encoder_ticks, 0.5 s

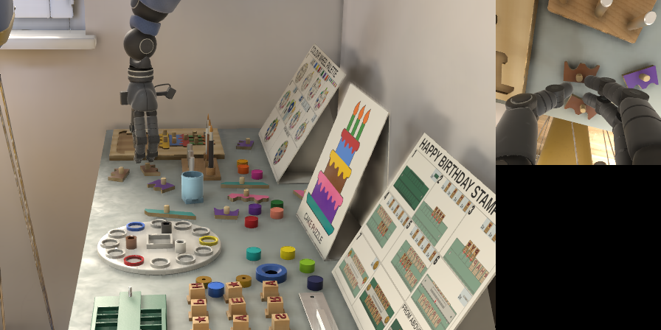R joints 91 4 -129 120 -55 -18 -79, 455 55 53, 0 0 -100, 16 -99 0, 16, tips 0 -20 176, 15 18 178, -15 18 178. Torso joints 823. Camera 292 -1866 648, 21 93 -31, 98 -21 2
3081,2095,582,3416,1421,1846,1152,16,0,-20,176,15,18,178,-15,18,178,823

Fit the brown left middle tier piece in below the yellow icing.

3061,2091,571,3392,1426,1835,1137,16,0,-20,176,15,18,178,-15,18,178,823
